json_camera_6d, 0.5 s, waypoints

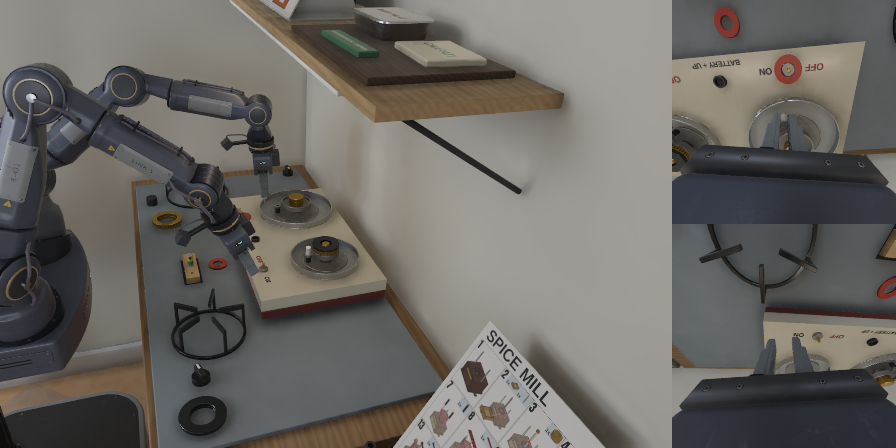R -186 90 1191, 29 72 63, -49 -45 75, 23. L -193 -88 1486, 0 87 50, -17 -49 85, 10. Base. Camera 827, 4 -87 -50
{"right": {"position": [-0.186, 0.090, 1.191], "rotation": [-0.821, 0.527, -0.222, -0.491, -0.451, 0.746], "gripper": 0.023}, "left": {"position": [-0.193, -0.088, 1.486], "rotation": [-0.986, 0.083, -0.143, -0.166, -0.494, 0.854], "gripper": 0.010}, "base": [0.000, 0.000, 0.000]}

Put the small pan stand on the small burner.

{"right": {"position": [-0.262, 0.140, 1.139], "rotation": [-0.664, 0.526, -0.532, -0.740, -0.362, 0.566], "gripper": 0.023}, "left": {"position": [-0.162, -0.092, 1.512], "rotation": [-0.986, 0.091, -0.139, -0.166, -0.496, 0.852], "gripper": 0.000}, "base": [0.000, 0.000, 0.000]}
